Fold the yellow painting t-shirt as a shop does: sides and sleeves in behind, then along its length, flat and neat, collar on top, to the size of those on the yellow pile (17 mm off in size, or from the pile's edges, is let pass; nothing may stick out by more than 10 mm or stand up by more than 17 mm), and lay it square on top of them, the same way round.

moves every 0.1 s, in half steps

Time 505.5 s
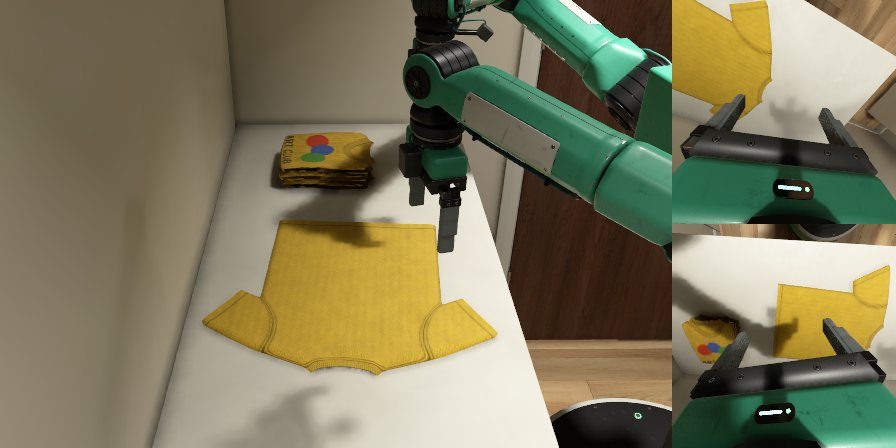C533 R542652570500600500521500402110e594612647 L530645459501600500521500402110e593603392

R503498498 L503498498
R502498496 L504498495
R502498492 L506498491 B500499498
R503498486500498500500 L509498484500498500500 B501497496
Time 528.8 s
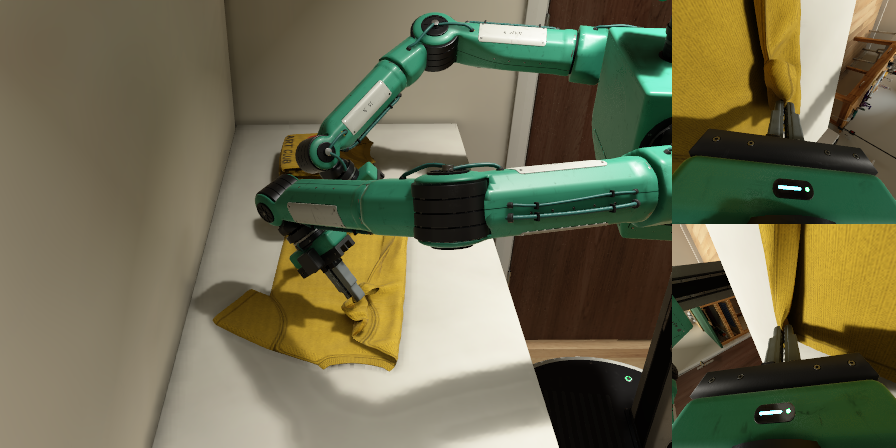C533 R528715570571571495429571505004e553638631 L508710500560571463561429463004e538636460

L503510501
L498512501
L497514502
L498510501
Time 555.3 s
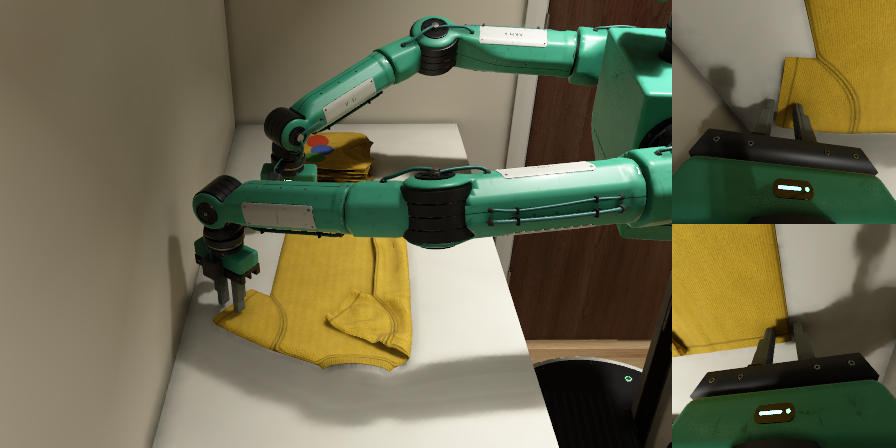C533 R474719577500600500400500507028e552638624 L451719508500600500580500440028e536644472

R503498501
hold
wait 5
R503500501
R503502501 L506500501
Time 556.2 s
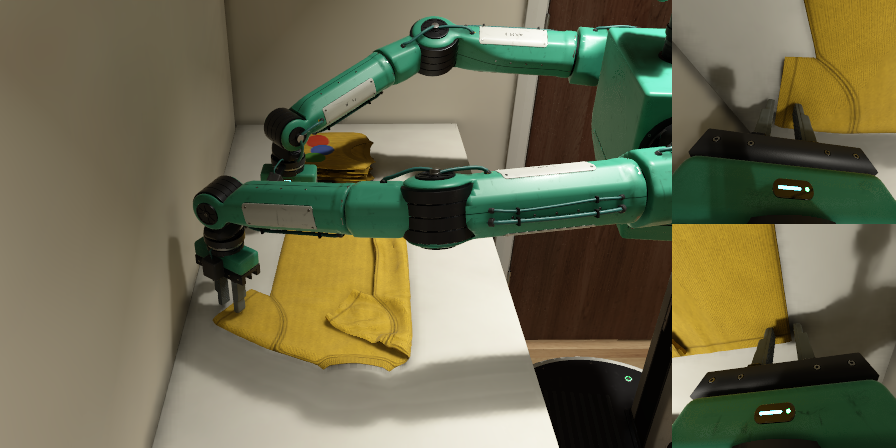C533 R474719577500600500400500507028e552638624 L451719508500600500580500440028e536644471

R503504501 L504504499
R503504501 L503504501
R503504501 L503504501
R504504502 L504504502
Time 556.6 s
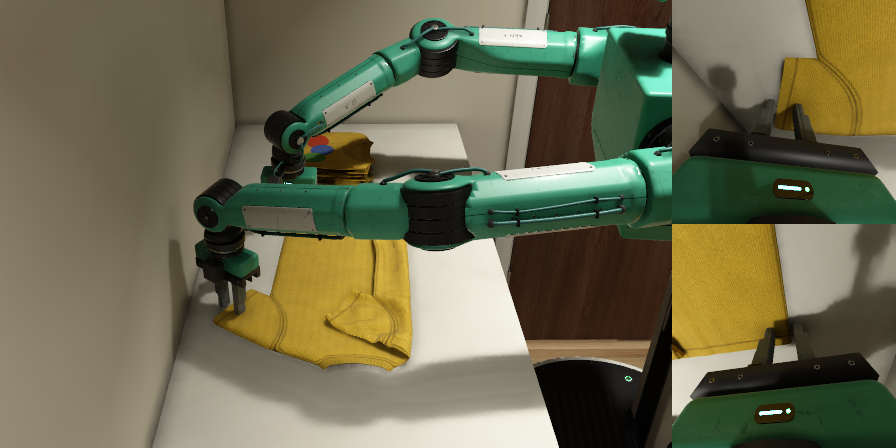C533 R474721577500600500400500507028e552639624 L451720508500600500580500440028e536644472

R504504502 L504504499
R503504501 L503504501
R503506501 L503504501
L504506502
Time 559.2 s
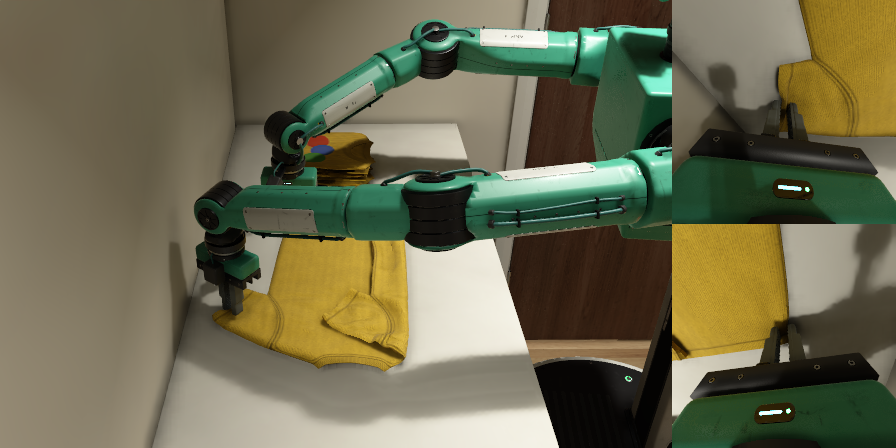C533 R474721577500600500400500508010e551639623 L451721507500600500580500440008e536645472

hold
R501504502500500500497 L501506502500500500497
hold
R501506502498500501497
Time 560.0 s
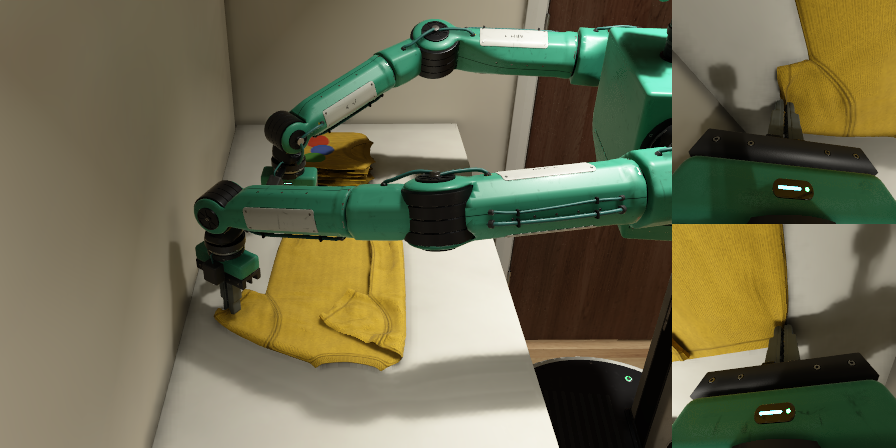C533 R474721577500600500400500508003e552639624 L451721508500600500580500439003e535645472

R503506501500500500507
hold
hold
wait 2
R503500501499500503500 L506492501502498503500
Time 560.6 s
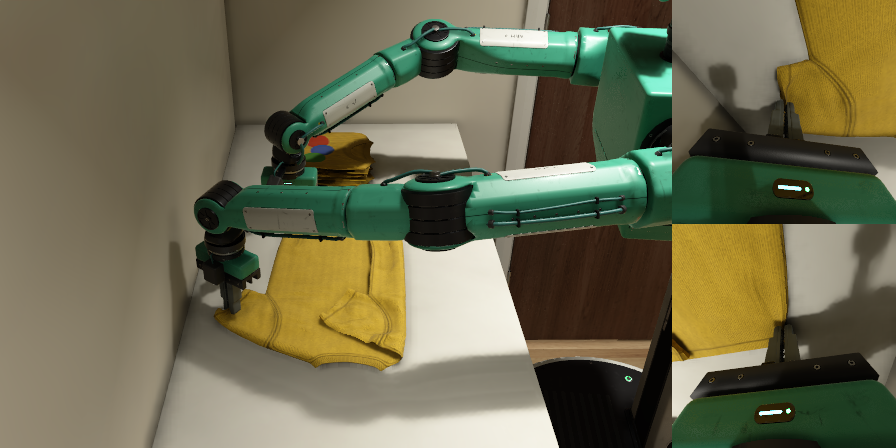C533 R474721577500600500400500508003e552639624 L451721508500600500580500439003e535645472

R504496502500500507500 L507480500504496507500
R506492501501500509500 L509472499506496508500
R508488502501500509500 L511466498506496508500
R507488500501500509500 L513468498507494507500
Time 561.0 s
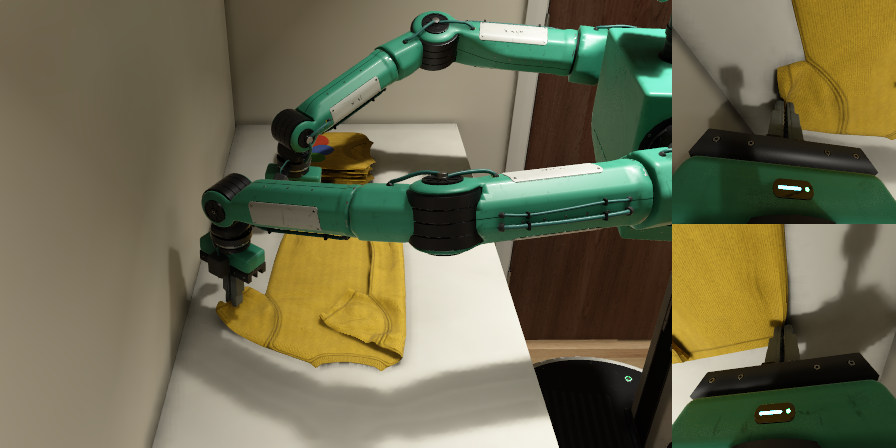C533 R475719577493600501401493508003e552636628 L453716507494600504581507442003e537641464

R507488500501500509500 L514470500507492507500
R507488500498500508500 L519472499504492507500
R508488502498500508500 L521472498504492507500
R511488502501500509500 L522472500504490507500
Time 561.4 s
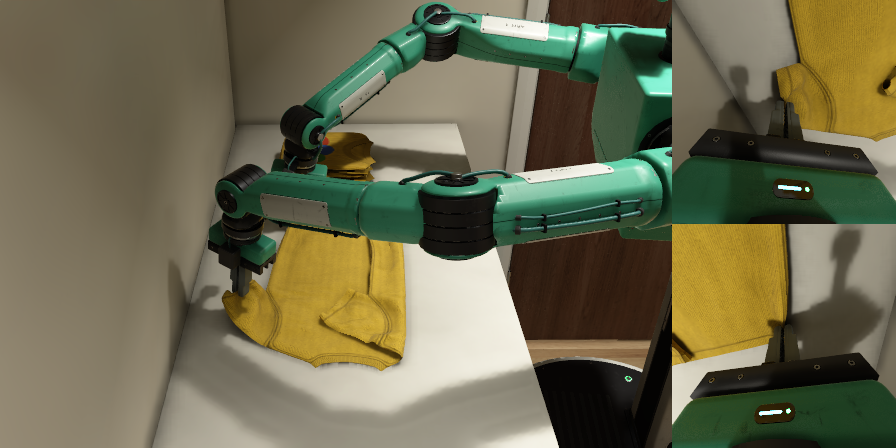C533 R476717577487599500401487508003e553632631 L456710507489599508584514448003e540636455

R511490502501500509500 L524474501506488508500
R511490502501500509500 L528474498506486508500
R512490499501500509500 L528478498503484508500
R512490499501500509500 L529478500503484508500
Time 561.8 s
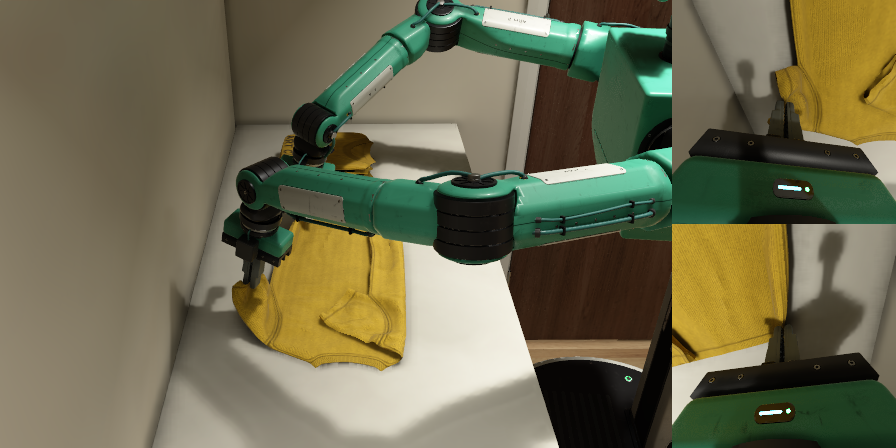C533 R478715576480598502402480507003e555628634 L461705507482598509588520458003e543632446

R513492501499500510500 L532480500504484507500
R516492502499500510500 L534480497504484507500
R516492502501500509500 L535482498503482508500
R514492500500500507500 L535484498501482509500
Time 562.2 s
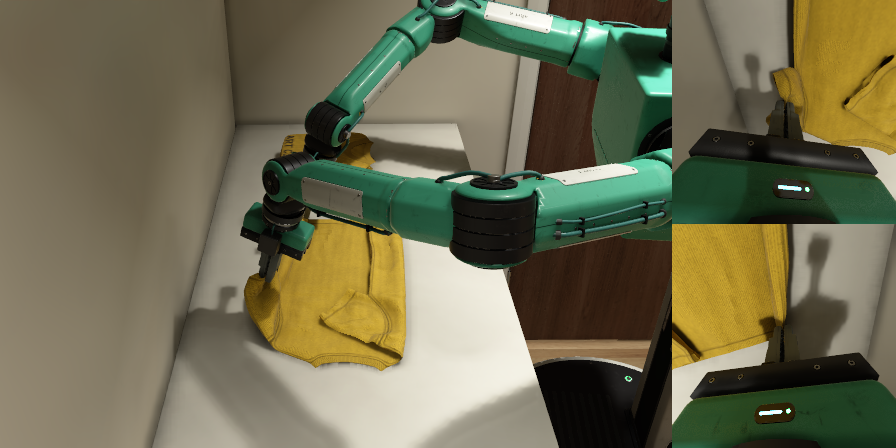C533 R481714577474596502404474507003e556624637 L468701506475596509592527471003e547628438

R514492500500500507500 L536484500503482508500
R514494500501500509500 L538488499503480508500e514484481
R516494502501500509500 L539488498501480509500e513482484
R516494502501500509500 L539490498501480509500e513486484
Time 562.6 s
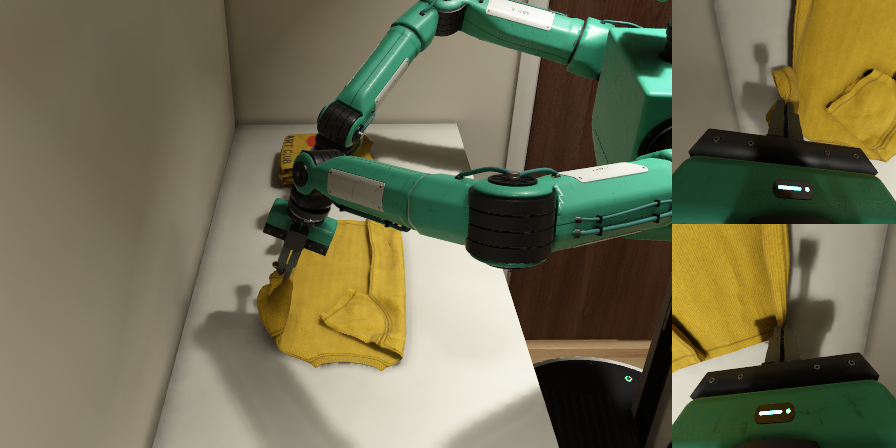C533 R483713577468595502406468507003e557621639 L476699506467594506593533485003e551624433

R516494499499500510500 L538492499501480509500
R516496499499498510500 L538494499501480509500
R516498502501500509500 L539496498500480507500
R516498502501500509500e503484498 L539500498500480507500
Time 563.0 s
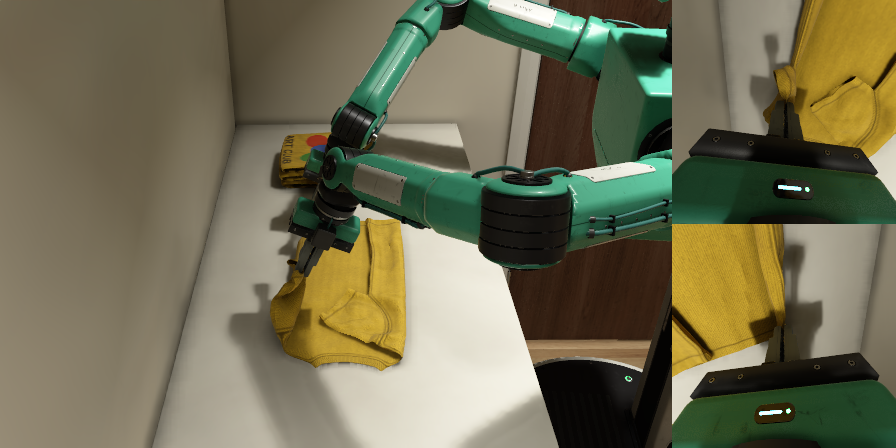C533 R486712576461592503408461507003e559618641 L484698505461592501592539499003e554622429

R514496500501500509500e503486498 L538500499498480508500
R516496502501500509500 L538500499499480510500
R516500502501500509500 L536502500499480510500
R514500500501500509500 L535504498498480508500
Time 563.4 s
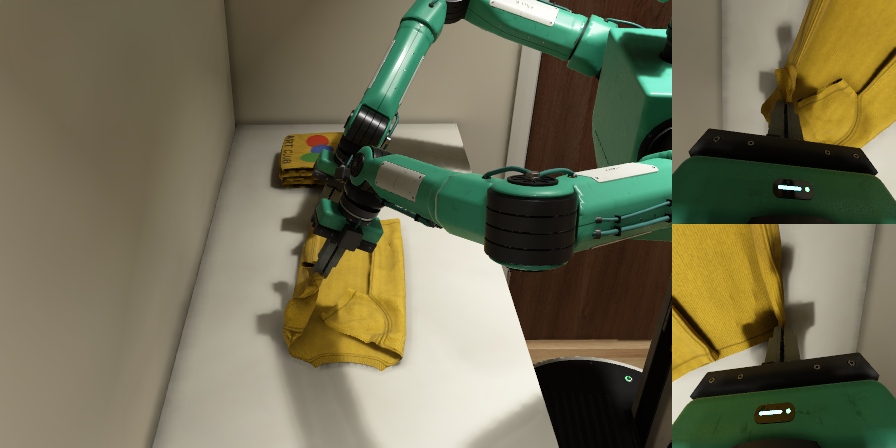C533 R489712576455589503411455506003e560615641 L492699505455589494588546512003e556621428

R514500500500500507500 L535506498498482508500
R513500501498500508500 L533510499498484508500
R513500501499500510500e501512512 L532510500498484508500
R513500501501500509500e499520513 L529510500497484507500
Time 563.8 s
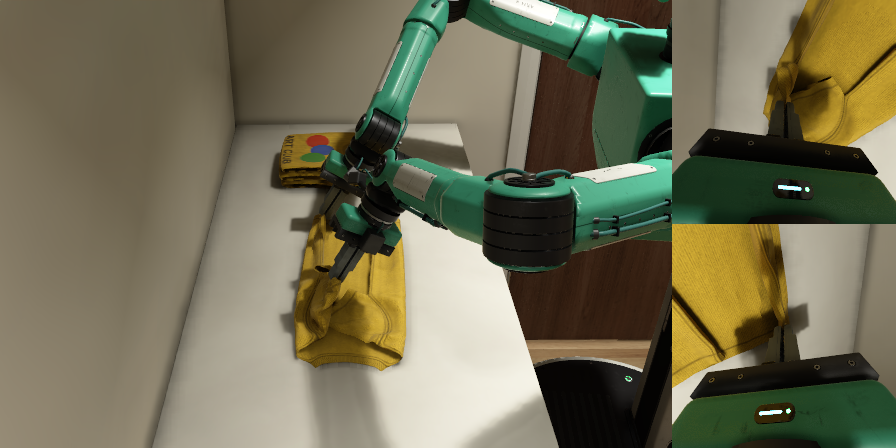C533 R492713576449586503414449506003e560615643 L499701504451586487583551523003e555622428

R512502499501500509500e499520513 L528512498496484508500
R510502501501500509500e498516508 L526514499497486509500
R510502501499500510500 L526516499497488509500
R510502501499500510500 L523518499497488507500
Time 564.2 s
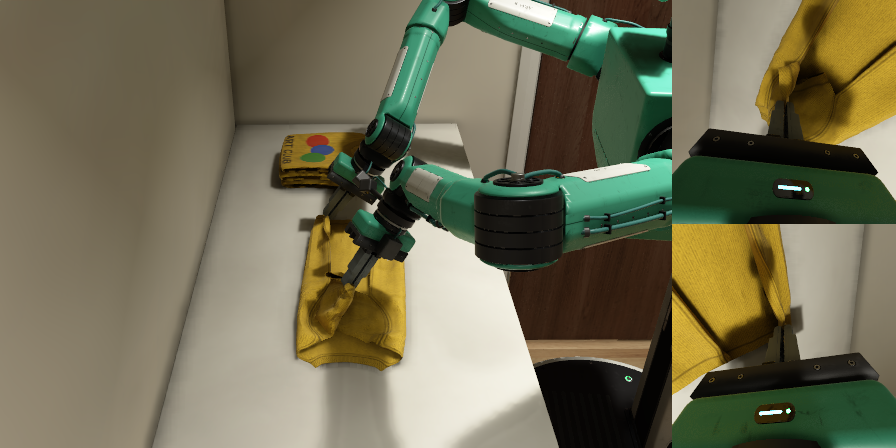C533 R493713576444583503418444506003e560618645 L504705504447582480577557530003e553623430

R510504501501500509500 L519516499496490508500
R507504500501500509500 L517516501497492509500e486506522
R506504501501500509500 L516518502497492509500
R506504501501500509500 L513520501496494508500
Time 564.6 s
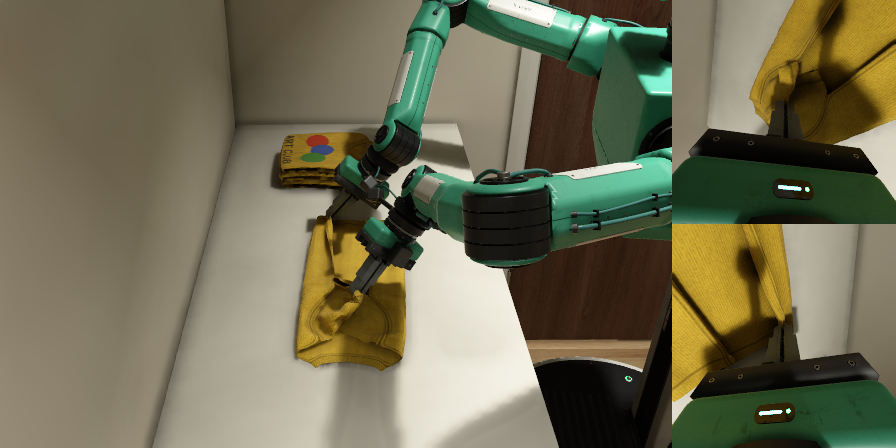C533 R494714576439579504421439506003e560619646 L507708504444579475572562533003e550625434

R506504501501500509500 L510520501497496507500
R504504499 L507520500498496504500
R503506501 L507520500
L504512499
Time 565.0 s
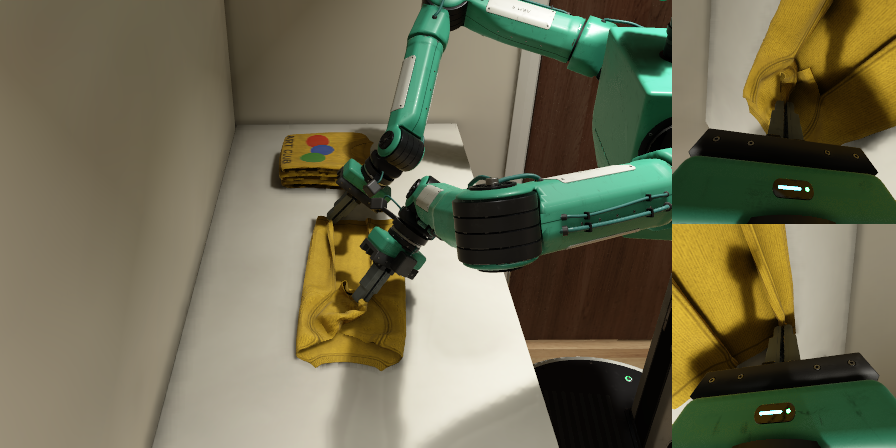C533 R495716576436577504423436505003e559621646 L508714503442577472569564533003e548628436

hold
hold
hold
R506498501 L506496501
R508496502 L508496502
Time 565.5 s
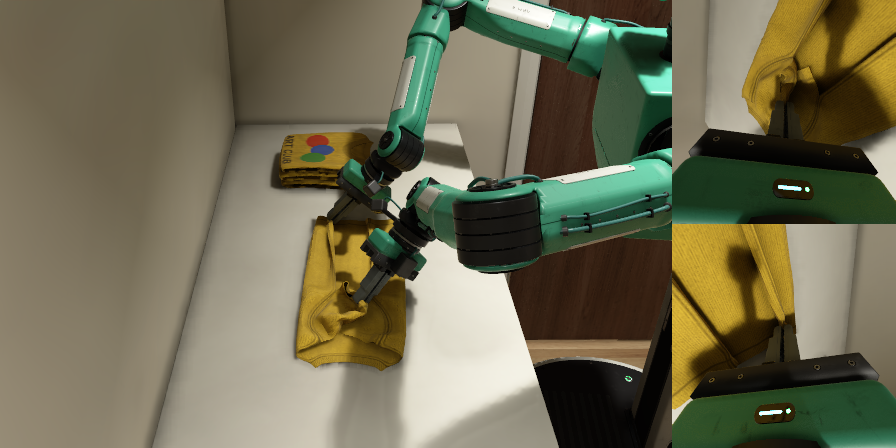C533 R495716576436577504423436505003e559621646 L509714503442577472569564533003e548629436

R510496501 L512498499
R509498499 L513498498
R507500500 L513498498
R508498502 L513498501
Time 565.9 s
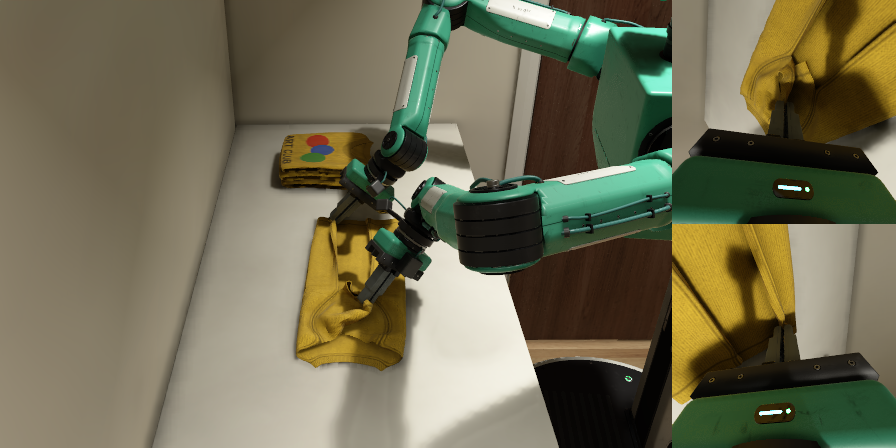C533 R497716575436577504423436505003e560621646 L511714503442577472569564533003e549629436

hold
hold
hold
hold
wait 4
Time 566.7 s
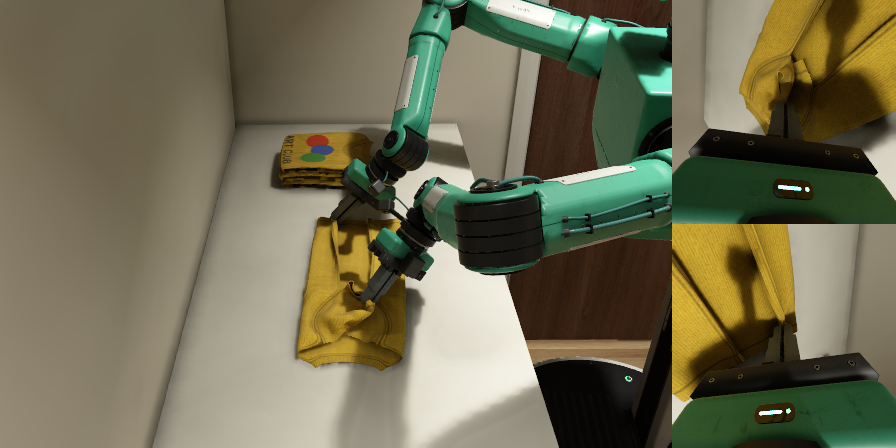C533 R497716576436577504423436505003e560621646 L512714503442577472569564533003e549629436

R503498501499500498531 L501498502502500499535
R503498501499500496500 L501498502502502496500
R503498501499500491500 L503498501504502492500
R504498499499500484500e501488494 L504498499507500486500
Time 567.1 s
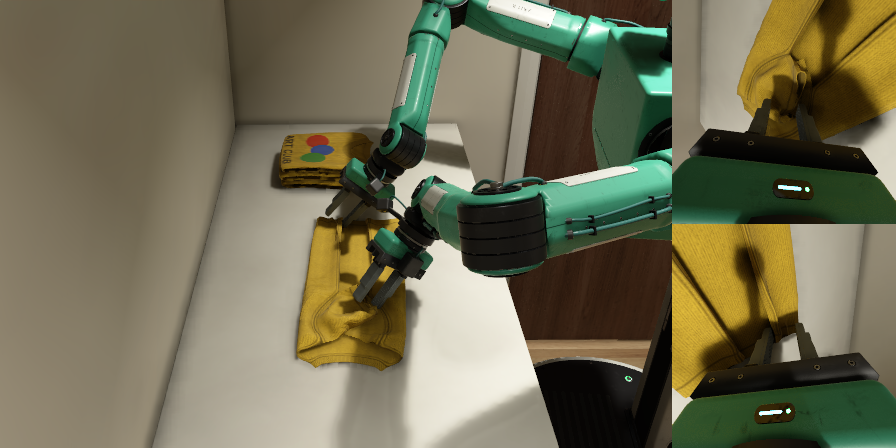C533 R497716576440580504420440506034e560620646 L512714503446580475572560534038e550629434

R506498501499500477500 L506498501510500479500
R506498501499500469500 L506498501513500472500
R506500498498500468500 L504500502514500471500e512494485
R506502498498500468500 L505502504514500471500
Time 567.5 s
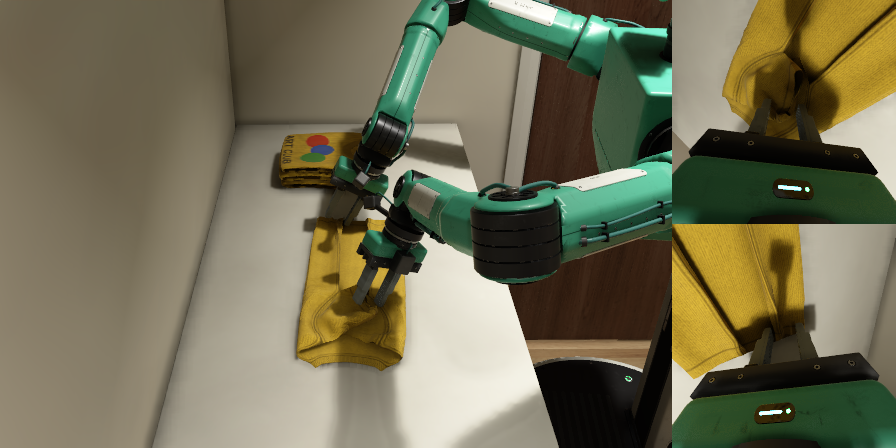C533 R498716575459591503409459506034e560618645 L512714504463591483582541539038e553628430

R507502500498498468500 L507502503514500471500
R508502502498498468500 L507504503514500471500
R508502502498500468500 L505502504514500471500
R507502500498500468500 L507502503513500472500
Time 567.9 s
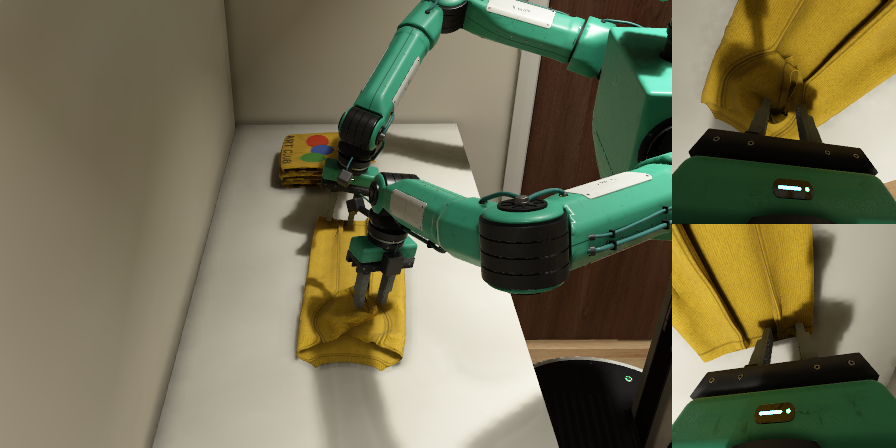C533 R499717575483598501402483506034e559621644 L513715504484598493589517543038e555629427

R504500499498500472500 L505502504512500475500
R506500501497500478500 L506502501512500478500
R504500502498500482500 L504498502508500483500
R503498501499500488500 L504496502503500491500
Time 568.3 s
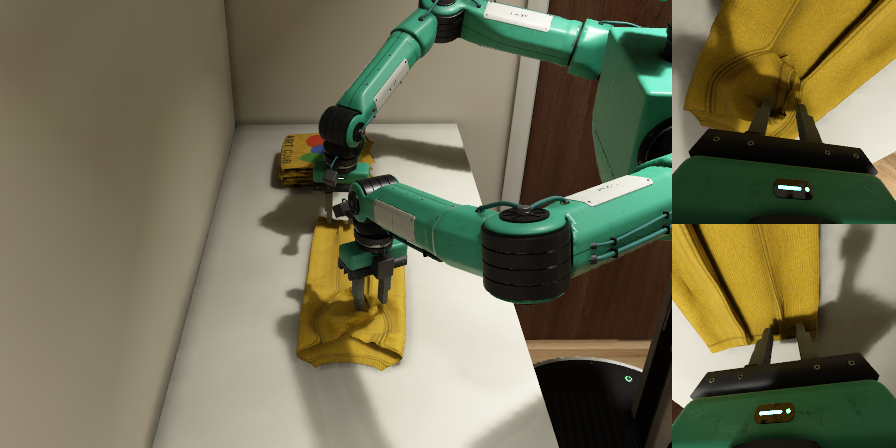C533 R500717575498600500400498506034e557626642 L514716504498600500590502543038e555631425

R503498501 L503498501502502496500
hold
R502498503500500500500 L501498502500500500500
R501498502
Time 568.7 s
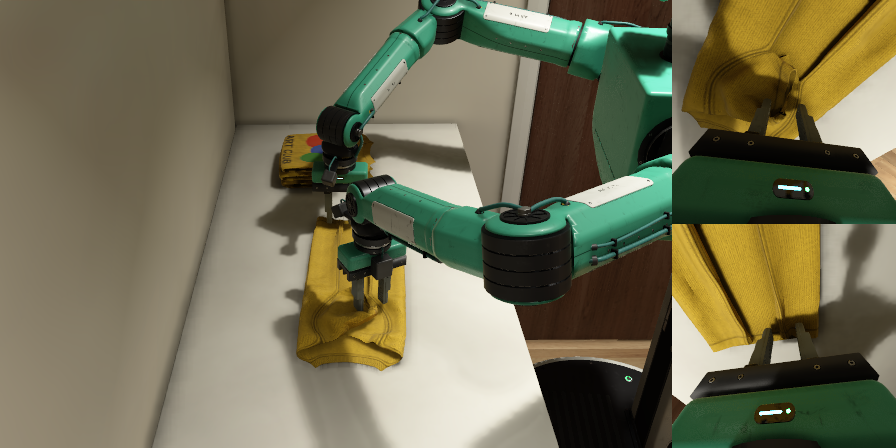C533 R500717575500600500400500506034e557627642 L514716504500600501590500543038e555632425

R501498502499500498500 L501498502
R501498502500500493500 L499498496503500493500
R501498502500500486500 L498498489506498487500
R500500500498500482500 L499500488506498484500
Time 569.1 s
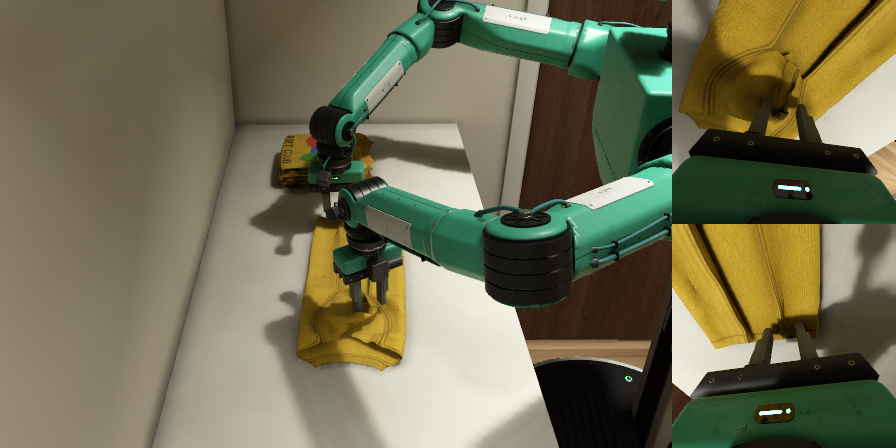C533 R500717575507600500400507506034e556628640 L513716503506600503590493544038e556632425

R503500501498500482500 L503500491506500484500
R507498503499500481500 L507498493508500483500
R510496501501500483500 L512498497509500484500
R512498499498500489500 L516498502
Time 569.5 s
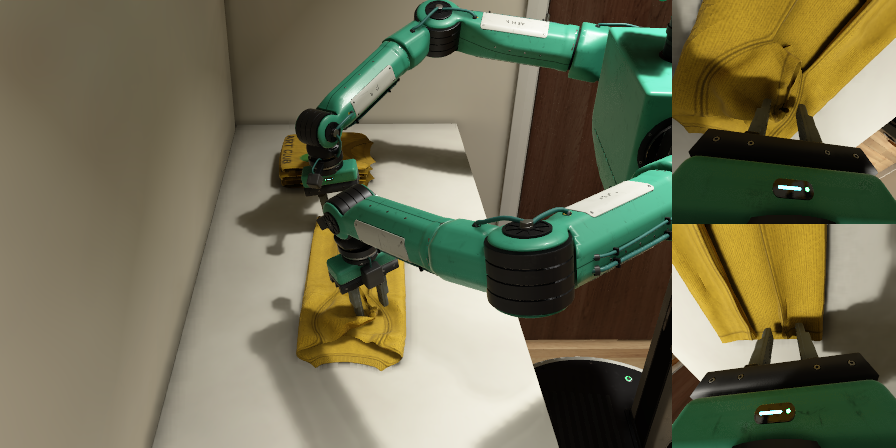C533 R500717575520598499402520506034e555632637 L514716501517598508588481543038e556635424

R513498501 L519498504501500497500
R514498503500500500500 L521498506e498494504
R514498503e501492497 L522498507
R514498500e499496498 L520498508
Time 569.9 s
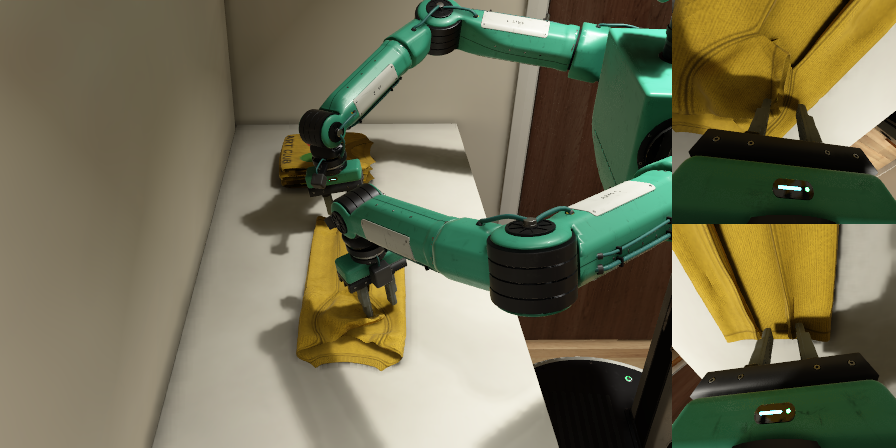C533 R503717575521598499402521506034e555632638 L519716502519598509588479543038e557634423

R513496498e501498502 L521498506
R514498500 L521498506
R516500502 L522500507
R513498501 L520498508
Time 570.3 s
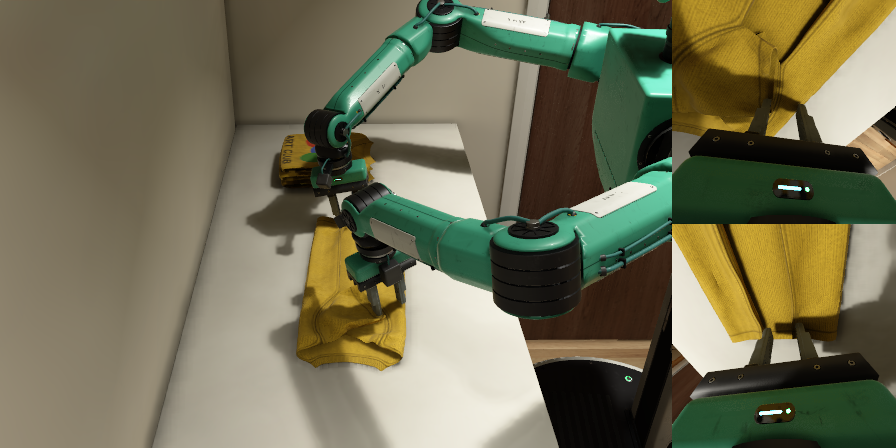C533 R506717575521598498402521506034e556630639 L523716504519598509588479543038e558634422

R513500501 L522498507
R513498501 L522498507
R513496501 L519498507
R513492501501500504500 L518494505498500504500
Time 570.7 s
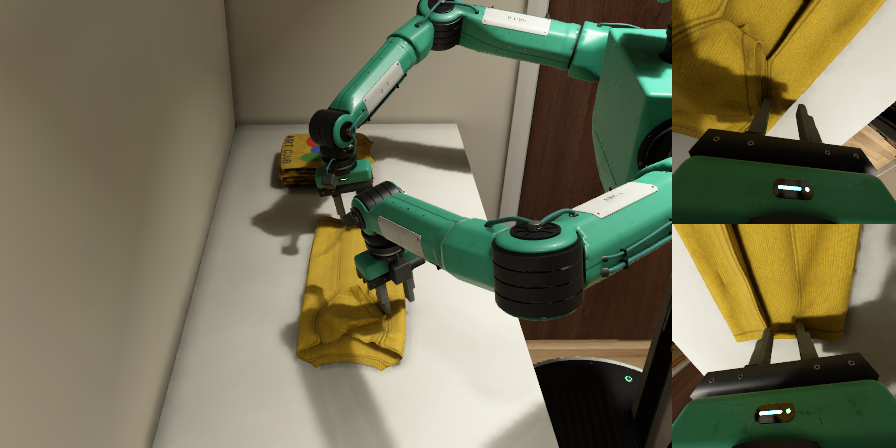C533 R508717575521598498402521506034e556630641 L526716505519598509588479543038e558634421

R513488501501500509500 L518490505496500508500
R510478501502500513500 L513480506493500512500
R507468500499500517500 L508472504494500516500
R503460501500500522500 L505464504492500520500
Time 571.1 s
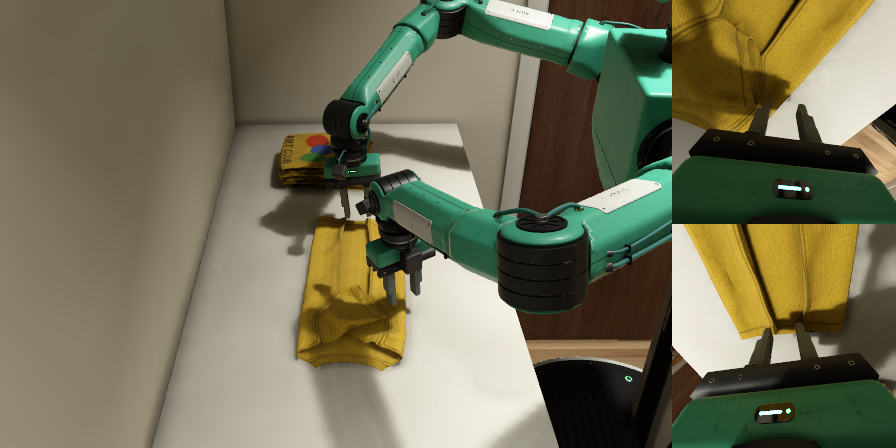C533 R509712575510600499401510506034e558624644 L529712505508600504590491544038e559631421

R503458501501500523500 L504462502488500522500
R503472501501500516500 L504476502
L503492501498500504500
R501500502
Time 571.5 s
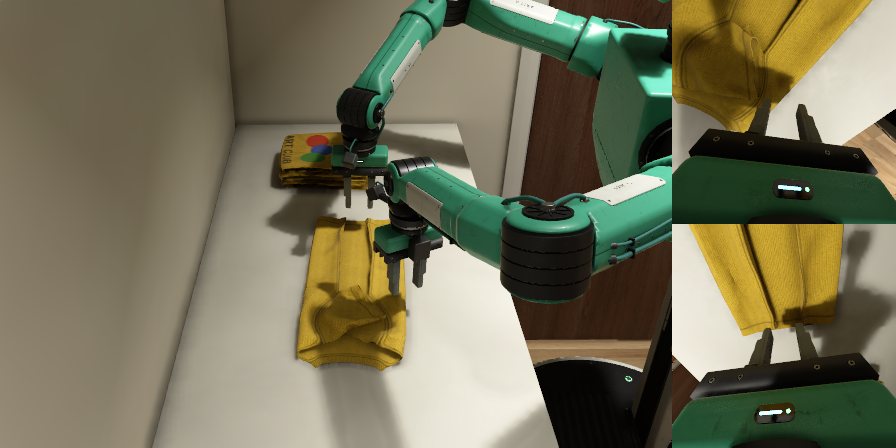C533 R510708575500600500400500507034e560619646 L529708506500600500590500544038e559628421

L500498500
R503498501500502500497 L502498503500500500497
R499498503500508500497 L502498511499498503500
R498498504500514500500 L501498516499494503500e488490515
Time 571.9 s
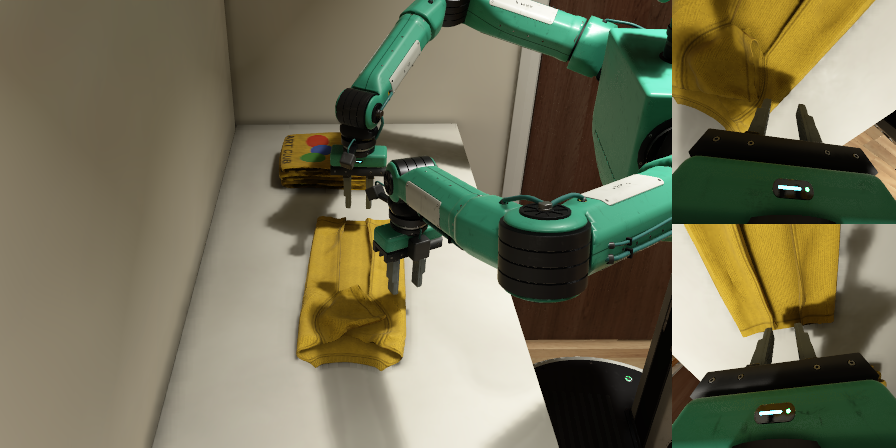C533 R509708575500600500400500509031e560619646 L529708506500600500590500544038e559628422

R495500503499518498500 L502500521500492500500e485492520
R493502504499520498500 L501500523500490500500
R493502504501522497500 L502500525499490503500
R492502503501524497500 L502500528499490503497
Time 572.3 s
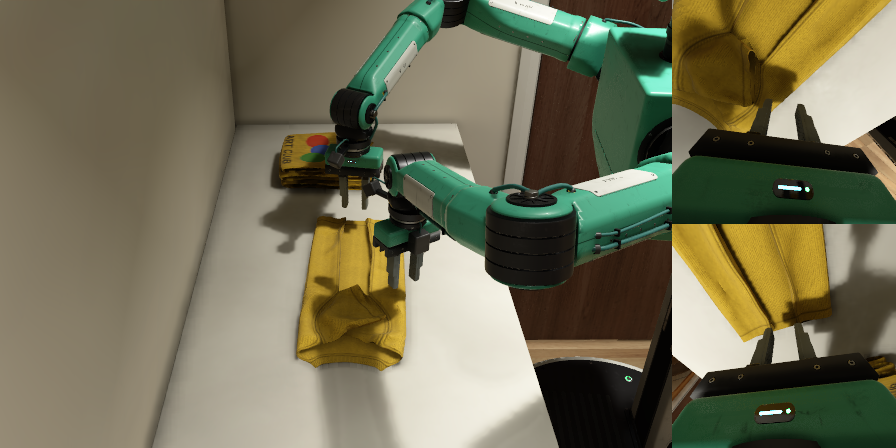C533 R507708575502600500403502526031e560619646 L529708512499600499586502551032e556626426

R492502503499526498500 L501500531499488503500
R492502503499526498500 L501500531501488502500
R491500504501528497500 L502500532501488502500
R491502504501530497500 L502500532499486503500
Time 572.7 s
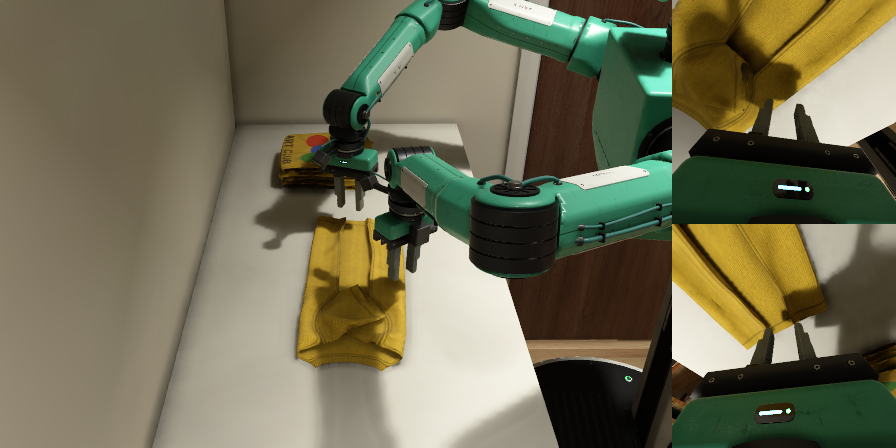C533 R505709576504600499411504545031e559620644 L529709518497600499581502559032e552626431

R489502502501532497500 L502500535501486504500
R489502505501534497500e496500486 L501502538501486504500
R489500505499534498500 L501502538499484503500
R488500503499534498500 L501500538499484503500
